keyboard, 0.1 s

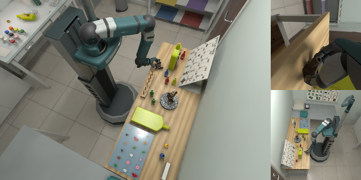R 147 1141 735, 63 71 -29, 42 0 91, 31, tips 15 24 125, 21 70 126, 4 69 125. Base. Camera 1163, -5 91 40, 100 6 0

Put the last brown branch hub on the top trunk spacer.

> x3 thumb 0 3 0 index 0 -4 0 middle 0 -2 0
